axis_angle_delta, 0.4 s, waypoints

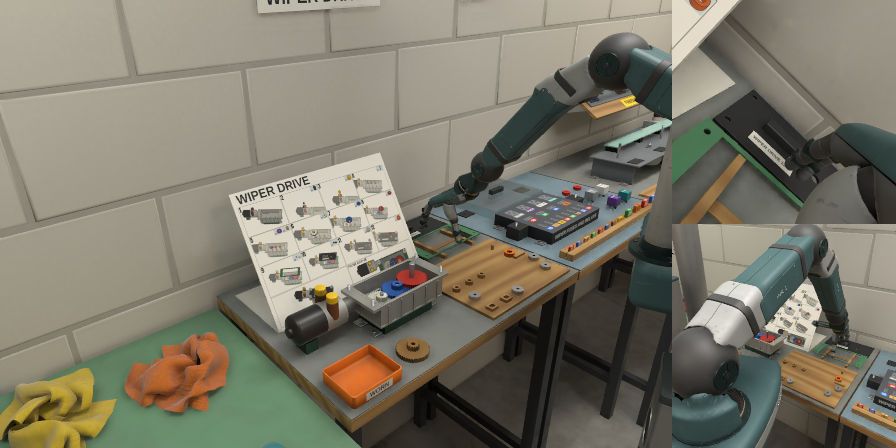R 265 649 892, 0 2 -100, 32 95 2, 96, tips 15 -13 123, 21 107 123, 4 108 124. Base. Camera -885 217 1472, 76 50 -41, 54 -84 -4

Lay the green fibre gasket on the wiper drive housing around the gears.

position: -0.8 0.5 -1.7; rotation: 0.01 0.77 -0.64 1.1; thumb: 0.0 -0.1 0.0; index: 0.0 0.0 0.0; middle: 0.0 0.1 0.0
base: 0.0 0.0 0.0
